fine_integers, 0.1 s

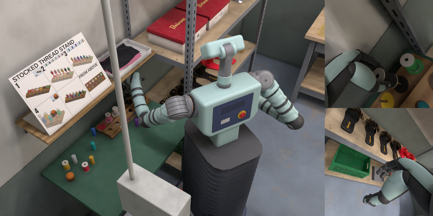R 223 -300 9, 0 0 -100, 100 1 0, 55, tips 13 5 105, 18 73 105, 3 73 106. L 603 304 111, 0 0 -100, -95 -31 1, 28, tips 13 -19 104, 17 -58 105, 3 -60 105. Base. Camera -938 770 1544, 64 -30 -71, -44 -90 -2
22321,-29988,916,-22144,-22284,-7,5540,1285,529,10467,1782,7325,10543,336,7333,10557,60326,30397,11137,25359,-18434,-13,2773,1315,-1857,10442,1730,-5805,10529,312,-5977,10523,0,0,0

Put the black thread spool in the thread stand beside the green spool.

22326,-29984,896,-22141,-22280,-20,5575,1288,508,10465,1776,7397,10536,341,7351,10559,60336,30423,10379,25355,-18435,6,1320,1456,-3214,10086,1691,-4971,10293,339,-5502,10401,10,-17,-3
